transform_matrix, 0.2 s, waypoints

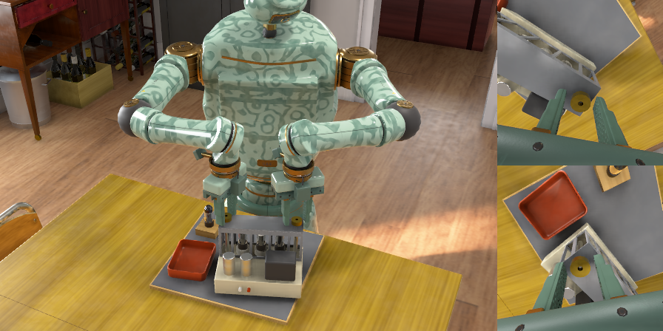R 574 -69 170, 0 0 -100, -89 45 0, 38. L 574 94 171, 0 0 -100, -33 94 0, 38. Base. Camera 1740 94 1042, -84 -8 -53, -9 100 0
right matrix: -0.448 -0.894 -0.002 0.574 -0.894 0.448 -0.003 -0.069 0.004 0.001 -1.000 0.170; gripper: 0.038
left matrix: -0.945 -0.328 -0.001 0.574 -0.328 0.945 0.005 0.094 0.000 0.005 -1.000 0.171; gripper: 0.038
base: 0.000 0.000 0.000

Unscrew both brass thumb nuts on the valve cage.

right matrix: -0.447 -0.895 -0.003 0.574 -0.895 0.447 -0.003 -0.069 0.004 0.001 -1.000 0.170; gripper: 0.017
left matrix: -0.945 -0.328 -0.004 0.573 -0.328 0.945 0.004 0.093 0.003 0.005 -1.000 0.172; gripper: 0.015
